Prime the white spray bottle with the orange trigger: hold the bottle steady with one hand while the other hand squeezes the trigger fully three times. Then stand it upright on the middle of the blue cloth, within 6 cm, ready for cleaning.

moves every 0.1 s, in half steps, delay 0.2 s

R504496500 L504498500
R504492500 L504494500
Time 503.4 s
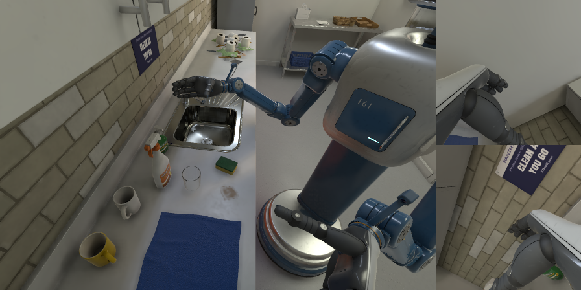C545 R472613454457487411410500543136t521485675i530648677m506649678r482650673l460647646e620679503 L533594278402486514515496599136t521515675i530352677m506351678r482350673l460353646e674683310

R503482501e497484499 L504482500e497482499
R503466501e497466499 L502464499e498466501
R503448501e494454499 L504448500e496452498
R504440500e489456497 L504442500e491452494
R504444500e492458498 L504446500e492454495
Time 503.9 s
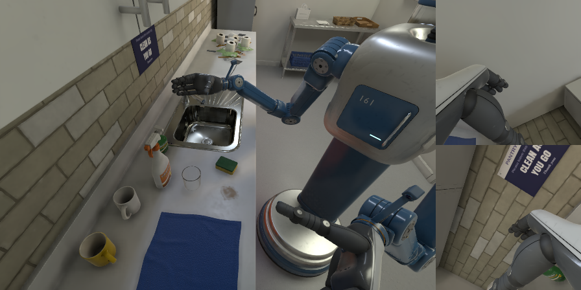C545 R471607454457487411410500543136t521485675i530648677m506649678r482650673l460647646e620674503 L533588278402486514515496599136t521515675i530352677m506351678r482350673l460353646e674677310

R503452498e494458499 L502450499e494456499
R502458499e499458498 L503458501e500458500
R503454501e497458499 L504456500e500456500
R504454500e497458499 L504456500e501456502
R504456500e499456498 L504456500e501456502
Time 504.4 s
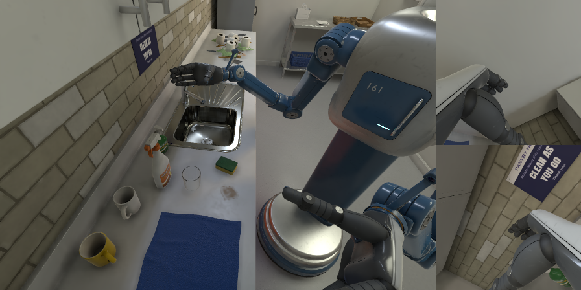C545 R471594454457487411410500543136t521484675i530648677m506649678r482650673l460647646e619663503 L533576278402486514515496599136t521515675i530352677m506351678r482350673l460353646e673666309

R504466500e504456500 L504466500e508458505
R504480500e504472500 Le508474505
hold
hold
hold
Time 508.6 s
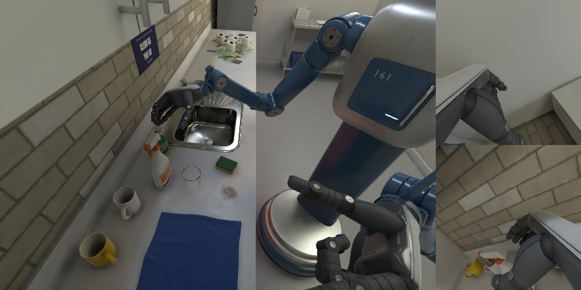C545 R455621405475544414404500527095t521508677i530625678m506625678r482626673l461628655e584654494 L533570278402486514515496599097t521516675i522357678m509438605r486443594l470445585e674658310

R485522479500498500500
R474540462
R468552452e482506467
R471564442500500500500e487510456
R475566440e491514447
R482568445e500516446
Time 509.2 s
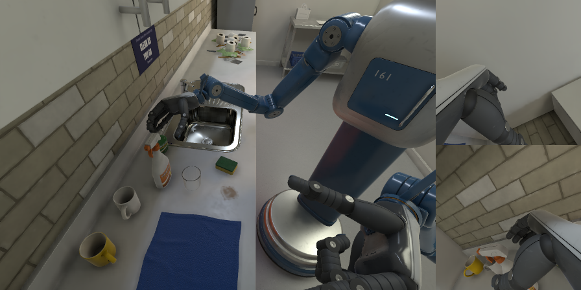C545 R449630397477544413403500526095t521508677i530625678m506625678r482626673l461628655e581655488 L533570278402486514515496599097t521516675i522357678m509438605r486443594l470445585e674658310

R488566454e504516453
R494562468e508512467
R497558480e509510476
R499556491e509506485
R501558497500500500500e511504491
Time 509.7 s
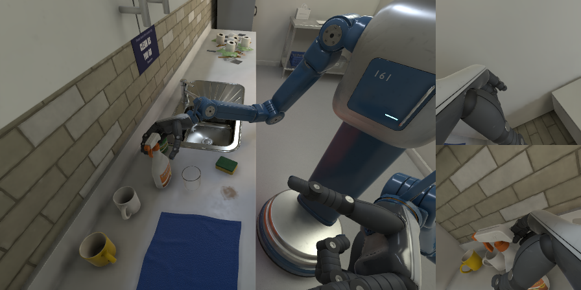C545 R444648385477544413403500526095t521508677i530625678m506625678r482626673l461628655e582658480 L533570277402486514515496599097t521516675i522357678m509438605r486443594l470445585e674658310

R502558499e510504494
R502558499
R502550499
R500536500
R501518502
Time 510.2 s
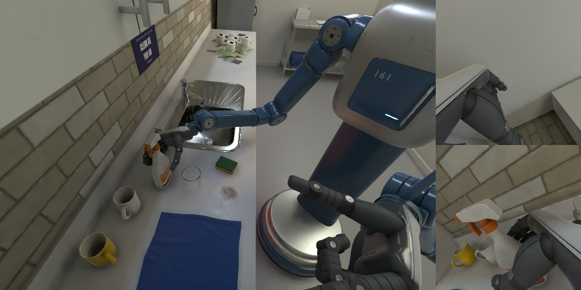C545 R443663385477544413403500525095t521508677i530625678m506625678r482626673l461628655e585659479 L533570278402486514515496599097t521516675i522357678m509438605r486443594l470445585e674658310

R503506501
hold
hold
hold
hold
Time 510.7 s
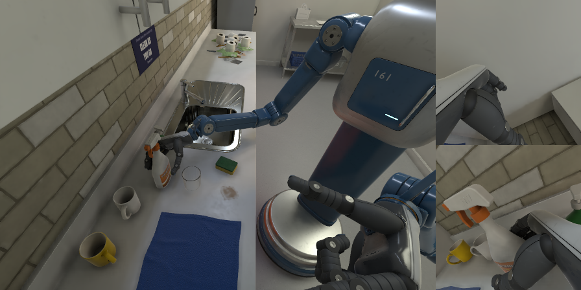C545 R443667385477544413403500526095t521508677i530625678m506625678r482626673l461628655e586659479 L533569278402486514515496599097t521516675i522357678m509438605r486443594l470445585e674658310

Rt500504500i500498500m500497500r500497500l500497500
Rt500505500i500496500m500495500r500495500l500496500
Rt500505500m500495500r500495500l500495500
Rt500505500i500496500m500495500r500495500l500495500
Rt500505500i500496500m500495500r500495500l500495500
Ri500496500m500495500r500495500l500495500
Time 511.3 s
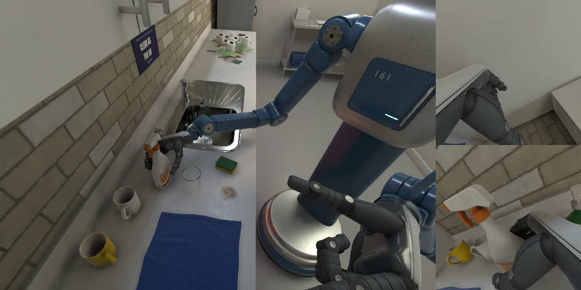C545 R443667385477544413403500526086t521513677i530621678m506620678r482621673l461622655e586659479 L533570278402486514515496599097t521516675i522357678m509438605r486443594l470445585e674658310

Rt500504500i500496500m500495500r500495500l500495500
Rt500504500i500495500m500495500r500495500l500495500
Rt500504500i500495500m500495500r500495500l500495500
Rt500504500i500495500m500495500r500495500l500495500
Rt500504500i500495500m500495500r500495500l500495500
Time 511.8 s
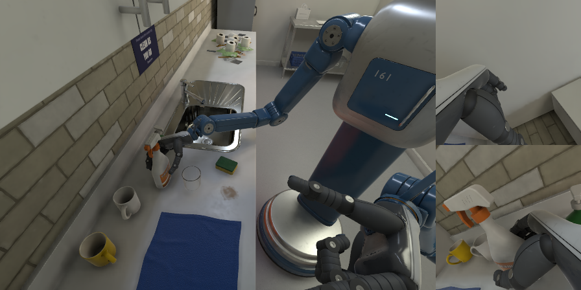C545 R443667385477544413403500526072t522519677i530614678m506612678r483613673l461614655e586659479 L533570278402486514515496599097t521516675i522357678m509438605r486443594l470445585e674658310

Rt500504500i500495500m500495500r500495500l500495500
Rt500504500i500495500m499500500r500495500l500495500
Rt500504500i500494500m500501500r500501500l500495500
Rt500504500i500494500l500495500
Rt500504500i500494500l500495500
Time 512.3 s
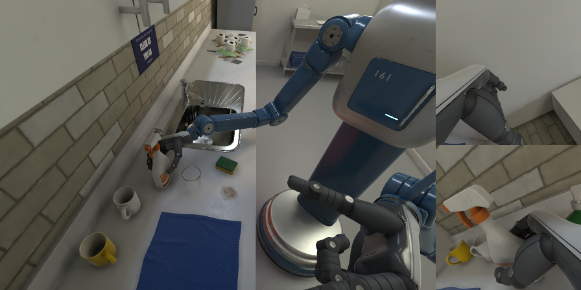C545 R443667385477544413403500526060t522526677i529606678m505608678r482607673l461605655e586659479 L533570278402486514515496599097t521516675i522357678m509438605r486443594l470445585e674658310

Rt500504500i500499500l500501500
Rt500504500l500502500
Rt500505499i500495499m500498499r500499500l500499500
Rt501517497i500487498m500494499r500498500l500499500
Rt502528493i500481496m500491498r500496499l500498500
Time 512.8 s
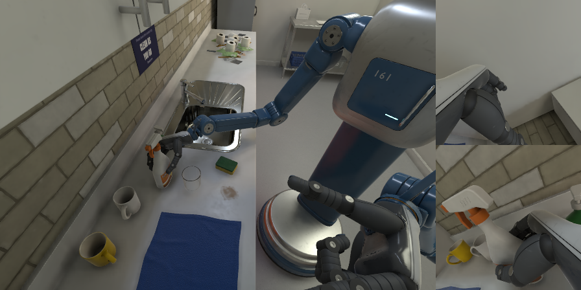C545 R443667385477544413403500526054t522530677i530603678m506608678r482609673l461604655e586659479 L533569278402486514515496599097t521516675i522357678m509438605r486443594l470445585e674658310

Rt502532491i500480495m500492498r500495499l500498500
Rt502533491i499479495m500493498
Ri499478495r500497500l500497500
Rr500497500
Rr500497500l501497500
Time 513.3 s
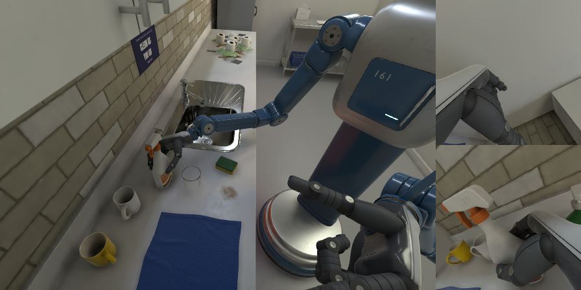C545 R443667385477544413403500526049t522532676i530601678m506604677r482605672l460603655e586659479 L533570278402486514515496599097t521516675i522357678m509438605r486443594l470445585e674658310

hold
R504486500 Lt500497501i500502500
R503470498 Lt500493501i500505500
R504444495 Lt500490501i500507499
R506418491 Lt499490500i499505498
R514400482501502502500 Lt499490500
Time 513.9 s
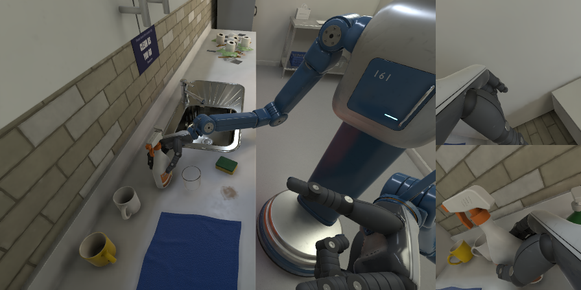C545 R443663384477544413403500526049t521532676i530601678m506603677r482605672l461602655e585660478 L533570278402486514515496599085t522509677i522365680m509438605r486443594l470445585e674658310

R522400467501504502500 Lt500490500
R532412445500504500500e496510432 L501502502499502498500t500494500i500504500
R540434424500506500500e505512417 L490510504497504492500t500499500i500502500
R548456407498508501500e506510430 L476520510495506484500t500494501i500509501m500500499r500499498l500499499
R552480397498510501500e505506455 L464530518492508476500t500498500i500502500m501500500r500499499l500499500
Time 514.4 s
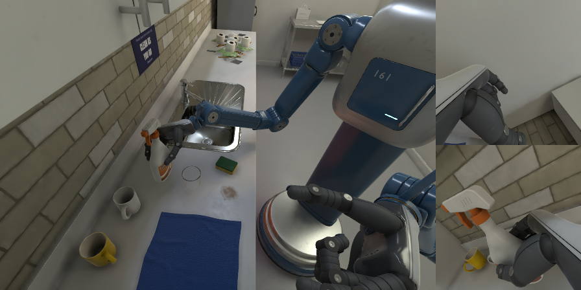C545 R448643374474544414404500529049t521532676i530601678m506603677r482605673l461602655e585662464 L532571278402488516516496599070t521497676i521371678m509438605r486443594l470445585e675657308

R553494396498510501500t504533491r500496499e497502469 L454540524489512471500t500495500i500504500m500500499l500500499
R554500398498510501500e492500472 L446544526487514468500t501491500i501509500m500500496r500500496l500500497
R554502398498508501500e487498471 L441546527488516465500t500501500i500498500m500500501r500500501l500501500
R554502398500508500500e478494469 L441546527487516463500m500500502r500500501
R553502396500508500500e470490467 L441546527487514463500
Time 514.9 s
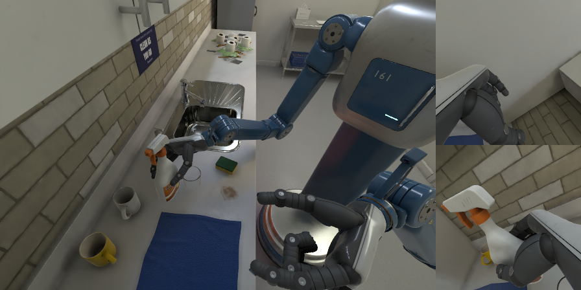C545 R460642348465544417408500539049t521532676i530601678m506603677r482604672l461602655e587663455 L518583284404514525525500597058t522489677i522380678m509438603r486443591l469444582e669650294

R553502399500508500500e460488466 L440548528487514463500l501500501
R553506399499508498500e451486462 L437548527487516463500
R553504399499508498500e443480458 L435548528487516463500
R550502403499508498500e440476452 L437544527488514465500
R547502412500506500500e442474451 L443538526489512467500
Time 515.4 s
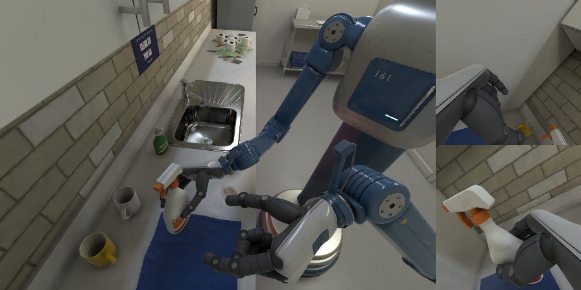C545 R474646318456544421413500549049t521531676i530601678m506603677r482604672l461602655e579661445 L500599293419548534539500592067t521494677i521373678m509438606r486443594l470445585e654638283

R538502429500504500500e446474458 L454532521490510473500
R529498449500502500500e451474469 L466522517493508481500
R518494472499502498500e460480480 L481512512494504487500
R509494492e477488489 L494502506499502494500
Re490494495
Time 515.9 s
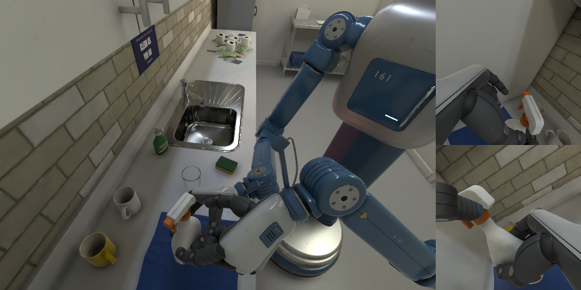C545 R480647304452543424415499553049t521531676i530601678m506603677r482604672l461602655e568655436 L491607296431563536545498589067t521494677i521373678m509438606r486443594l470445585e641629281

L504496502500500500500
hold
hold
hold
R502494503 L504496502
R502494503
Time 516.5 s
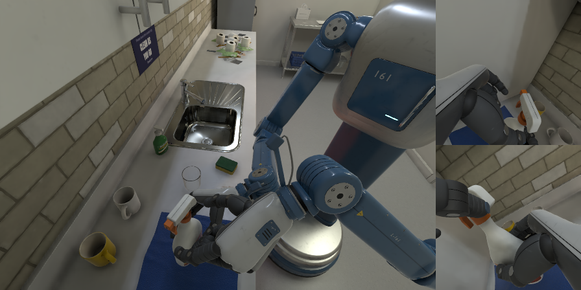C545 R480647304453544424415500553049t521531676i530601678m506603677r482604672l461602655e567655437 L491607297432564536545498589067t521494677i521373678m509438606r486443594l470445585e640629281

R502494503
L504496502
hold
L501498502t500499500i500501500
L489508509500504500500t500496500i500505500
L476518515500506500500
L466526521500506500500t500496500i500505500
L464528522t500496500i500505500
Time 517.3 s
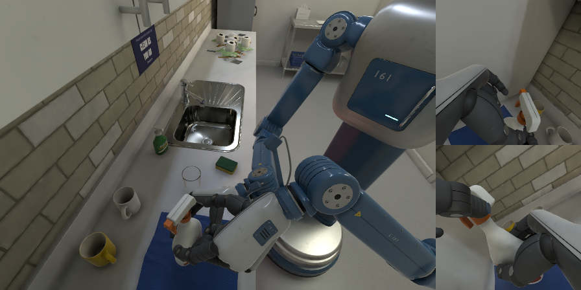C545 R480647304452544424415500553049t521531676i530601678m506603677r482604672l461602655e567655437 L489609298433564538547498588062t521491677i521377678m509438606r486443594l470445585e639629281

Rt504533491m500494499r501497500l500498500 L469526522499502503500t500496500i500505500
L476522517t500501500i500505500e487492501
R504494502501500502500 L487512510i500505500e492486491
L499502503i500505500
Li500505500
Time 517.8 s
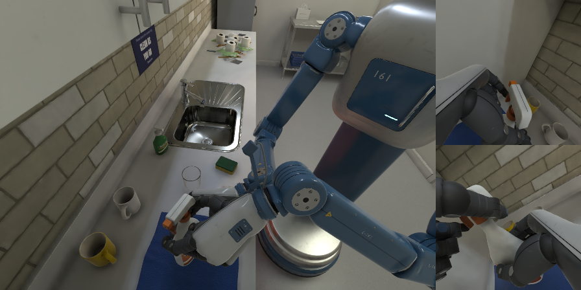C545 R480647304452544424415500553049t522531676i530601678m505603677r483604673l460601655e567655437 L481615303434564539549498587057t521490677i521384678m509438606r486443594l470445585e636628284

Li500505500
Li500505500
Rr500496499 Li500505500
Li500505500
Li500505500
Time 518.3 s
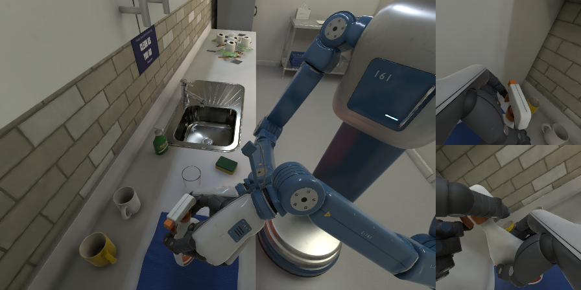C545 R480647304452544424415500553049t522531676i530601678m505603677r483604673l460601655e567655437 L481615303433564539549498587054t521491677i521392678m509438606r486443594l470445585e636628283

Li500505500
Lt501498500i500501500
Lt501485500i501512498m500500497r500500498l500499498
Lt502472498i503524494m500501495r500500496l501500496
Lt502465496i504533491r500500496l501499496
Lm500500495r500500496l501499496
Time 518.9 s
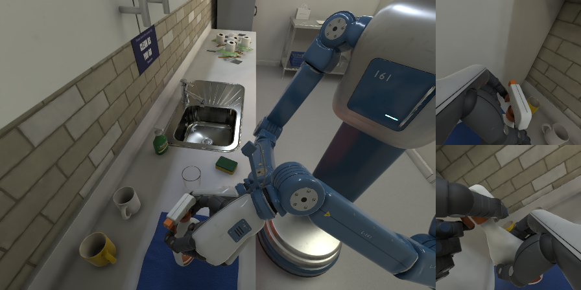C545 R480647304452543424415500553049t522531676i530601678m505603677r482604673l460601655e567655437 L481616303433564539549499587040t520481677i522400677m509439603r486443592l470444583e636628283

R503498501502502499500 Lt503472494i503528492m500500495r500500496l501499496
R504498502 Lt503473494i503526492r500500496
Lt504472493i504528491m500500496r500499496l500499497
Rt502533491m501494498l500498500 Lt504470493i505530490m500500496r500499496l500499497
Li505531489m500500496r499499496l500499497
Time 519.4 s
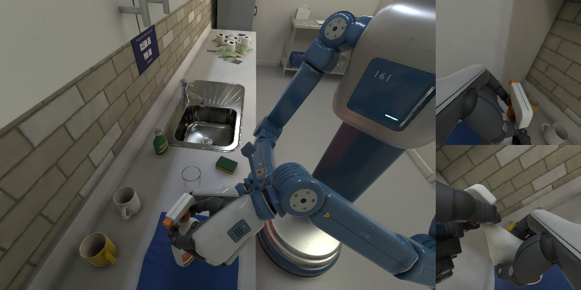C545 R480647304452544424415500553049t523531676i530601678m505603678r482603672l461601655e567655436 L481616303434564539549498587022t520469676i522412677m509439596r486443586l470443577e636628283

Lm500499496r499499496l500499497
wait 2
Lt505469492m500498498r500498498l500499499
hold
L506490501
hold
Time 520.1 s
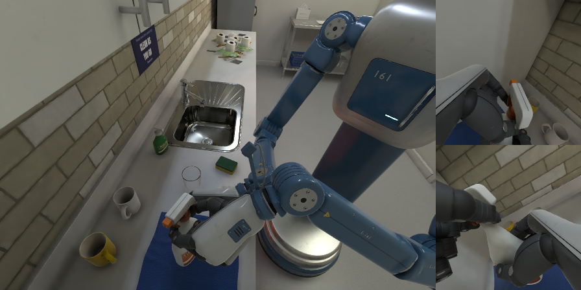C545 R480647304452544424415500553049t523531676i530601678m506603677r482603672l460600655e567655436 L481616303433564539549499587023t519469676i522413677m509436589r486440580l469441572e636628284

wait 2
Rt500533491l501498499 Lt502484497i502516495
Lt500501500i500501500
Li500499500
hold
Lt502497500
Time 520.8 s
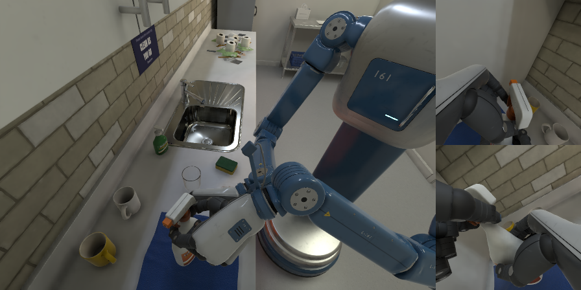C545 R480647305452544424415500553049t523531676i530601678m506603677r482603672l461600655e567655436 L481615302433564539549499587031t517474676i521407679m509436589r486440579l469441572e636628283

Lt503497500i501505499
Lt504500499i501502498m500500501r500500501l500500501
Lt506502499i501493498m500500503r500503504l500500504
Lt507506500i501487498m500502510r500502509l501503507
Lt509509501i501484499m500502512r500501506l501502504
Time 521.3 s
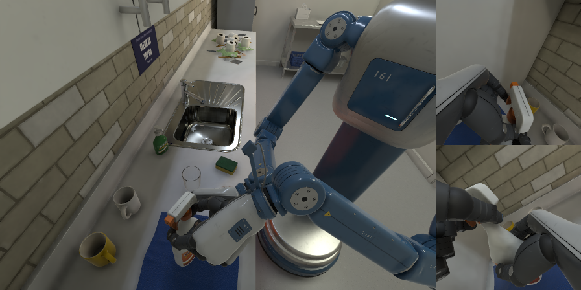C545 R480647305452544424415500553049t522532676i530601678m506603677r482603672l461600655e567655436 L481615302433564538549499587038t516478676i521401678m509436590r486441581l468441574e636628283

Lt507512501i500484500m500502511r500501504l501503507
Lt507512500i499493501m500500507r500500503
Lt506508500i499500501l501501505
Lr500500503
Lr500500503l501500502
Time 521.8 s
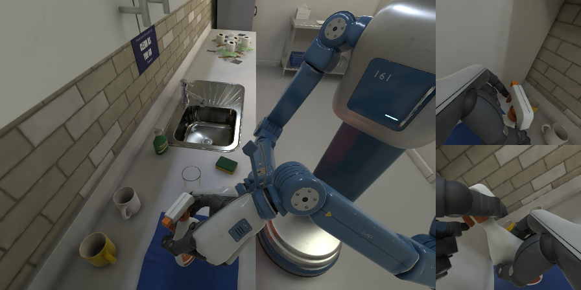C545 R480647304452544424415500553049t522532676i529601679m506603677r482603672l461600654e567655436 L481615303433564539549499587059t524492676i521384678m509438604r486443590l469444583e636628283

Lt500498500r500500503
Lt499496500r500500503
Lt499495500
Lt498495500
Lt498495501
Lt498495501
Lt499495501
